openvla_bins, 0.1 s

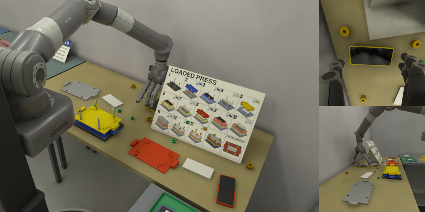R -6 -55 1345, -8 81 57, -62 41 -67, 152, tips 0 -90 176, 30 89 178, 0 89 178, -30 122 159. Base. Camera 794, 7 -81 -58

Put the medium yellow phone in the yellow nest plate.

128 132 131 128 128 128 255 128 128 128 128 128 128 128 128 128 128 128 128 128 128 128
